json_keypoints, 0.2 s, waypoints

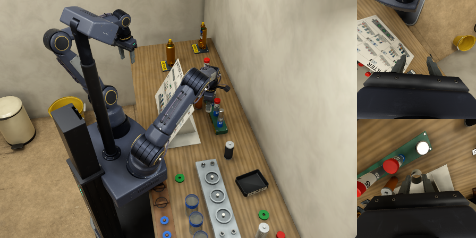R 543 -20 151, 0 0 -100, -75 -67 0, 31. L 264 302 394, 0 0 -100, -35 94 0, 56. Base. Camera -315 -980 1416, 39 56 -73, 81 -58 -2
{"right": {"points": [543.0, -20.3, 271.3, 561.8, -3.0, 151.3, 523.4, -37.2, 151.3]}, "left": {"points": [264.0, 302.5, 513.7, 250.6, 337.6, 393.6, 277.3, 266.5, 393.8]}, "base": [0.0, 0.0, 0.000]}

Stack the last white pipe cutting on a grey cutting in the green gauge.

{"right": {"points": [550.5, -29.5, 291.5, 558.8, -24.0, 171.5, 541.5, -34.6, 171.5]}, "left": {"points": [264.1, 302.7, 513.5, 250.8, 337.8, 393.4, 277.5, 266.7, 393.7]}, "base": [-0.1, -0.1, 0.000]}
